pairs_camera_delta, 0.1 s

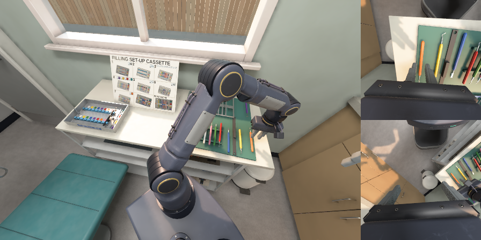R 449 140 286, 0 62 78, -62 -61 49, 110. L 379 80 645, 0 62 78, -97 -19 15, 22. Base. Head 52 52. Camera 621, 0 -62 -78

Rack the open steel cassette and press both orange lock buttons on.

R: position x=+0 y=+0 z=+0 | L: position x=+0 y=+2 z=+3 rotation rx=+0.0 ry=+0.1 rz=-0.1 | base forward=+0 left=+0 turn_left=+0.0
